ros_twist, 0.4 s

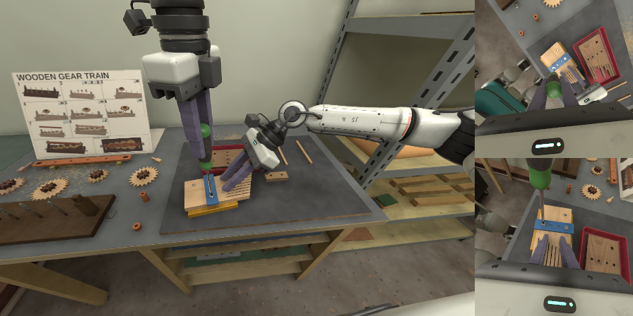R 459 -57 62, 0 65 -76, 100 1 1, 30. L 424 -11 229, 0 0 -100, 86 -51 0, 31. Base. Camera 150 -20 424, 74 -17 -65, -23 -97 0

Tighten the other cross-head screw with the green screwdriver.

right_twist: {linear: {x: 0.000, y: 0.000, z: 0.000}, angular: {x: 0.00, y: 0.00, z: 0.00}}
right_gripper: {position: 0.030}
left_twist: {linear: {x: 0.001, y: -0.002, z: -0.010}, angular: {x: -0.01, y: 0.00, z: -1.05}}
left_gripper: {position: 0.000}
cmd_vel: {linear: {x: 0.000, y: 0.000}, angular: {z: 0.000}}
